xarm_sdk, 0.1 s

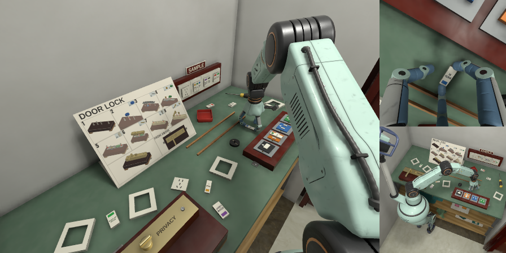R 428 -476 16, 1 -14 -99, -6 99 -14, 48, tips 0 -28 145, 30 13 146, -31 16 146. Base. Camera 65 182 547, 65 -48 -60, -63 -77 -6
arm.set_servo_cartesian([427.8, -475.9, 16.3, -171.9, 0.2, -176.7])
arm.set_gripper_position(285)
arm.move_thumb(0.0, -27.6, 144.7)
arm.move_index(29.9, 13.4, 145.5)
arm.move_middle(-31.4, 15.8, 145.5)
base.move(0.0, 0.0, 0.0)

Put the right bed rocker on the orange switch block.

arm.set_servo_cartesian([427.1, -476.7, 18.3, -171.8, 0.0, -176.7])
arm.set_gripper_position(195)
arm.move_thumb(0.0, -28.0, 144.5)
arm.move_index(20.4, 11.5, 143.2)
arm.move_middle(-22.4, 12.8, 143.5)
base.move(-0.1, 0.0, 0.0)
